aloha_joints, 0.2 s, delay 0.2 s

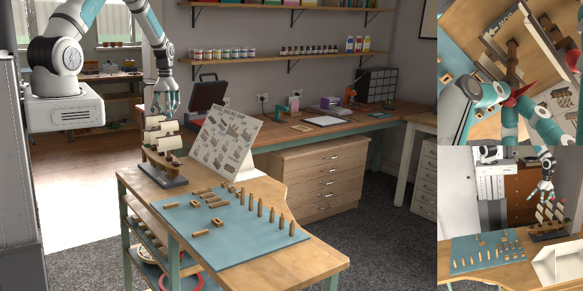R joints -39 39 99 -5 45 39, 496 333 314, 1 -7 -100, 100 6 1, 9, tips 0 -13 146, 94 -30 144, 7 10 146, -7 9 146, -100 -33 140. Torso joints 938. Base. Camera -27 -1207 703, 42 85 -31, 90 -44 2
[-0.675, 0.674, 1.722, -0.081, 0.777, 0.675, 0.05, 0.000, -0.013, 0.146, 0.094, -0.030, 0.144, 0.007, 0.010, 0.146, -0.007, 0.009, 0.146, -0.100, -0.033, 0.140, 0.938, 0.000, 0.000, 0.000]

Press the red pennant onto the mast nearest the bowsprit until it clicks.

[-0.666, 0.670, 1.734, -0.075, 0.764, 0.671, 0.00, 0.000, -0.002, 0.139, 0.094, -0.031, 0.143, 0.001, 0.002, 0.141, -0.001, 0.002, 0.141, -0.101, -0.033, 0.139, 0.938, 0.000, 0.000, 0.000]
